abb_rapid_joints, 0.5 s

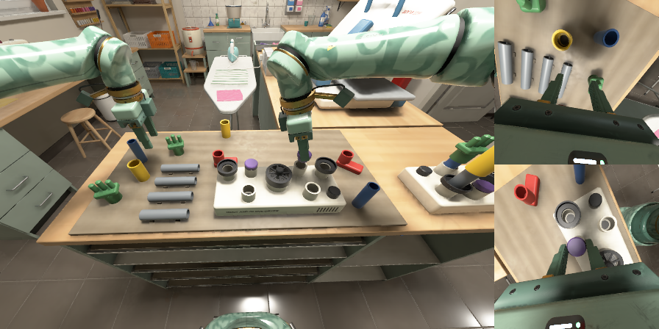R joints 123 23 -110 94 -114 122 -52, 480 -162 146, -9 -32 -94, -97 26 0, 35. L joints 118 41 -107 81 -110 107 -80, 565 269 133, 0 1 -100, 99 11 0, 50. Torso joints 293. Base. Camera 164 -3 430, 69 -2 -72, -3 -100 0
T_ROB_R: MoveAbsJ [123.5,23.5,-110.1,94.2,-113.7,122.0,-52.1], vmax, fine, tool0;
T_ROB_R: g_MoveTo 34.9;
T_ROB_L: MoveAbsJ [117.7,40.8,-106.9,81.4,-109.6,106.6,-79.5], vmax, fine, tool0;
T_ROB_L: g_MoveTo 49.8;
Set_torso [293.5];
Set_base [0.0,0.0,0.0];

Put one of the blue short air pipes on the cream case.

T_ROB_R: MoveAbsJ [123.4,23.5,-110.1,94.3,-113.7,121.9,-52.0], vmax, fine, tool0;
T_ROB_R: g_MoveTo 25.3;
T_ROB_L: MoveAbsJ [117.0,43.7,-109.9,69.0,-110.0,107.1,-86.7], vmax, fine, tool0;
Set_base [-0.1,0.1,0.0];
